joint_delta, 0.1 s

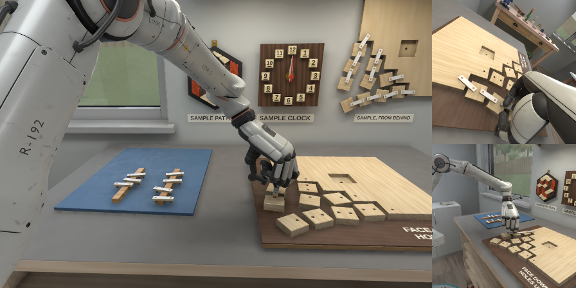R joints 43 31 86 -60 78 81, 437 -519 42, 3 3 -100, -64 -77 -5, 3, tips 25 48 155, 25 85 157, 9 61 104, -14 58 92, -30 56 81. Torso joints 524. Base. Camera -145 -185 389, 90 -28 -32, -30 -95 -1

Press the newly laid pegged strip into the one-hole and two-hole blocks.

R500506508503484515499t501500500i500499500m500501501r500499502l500500502 B500500500
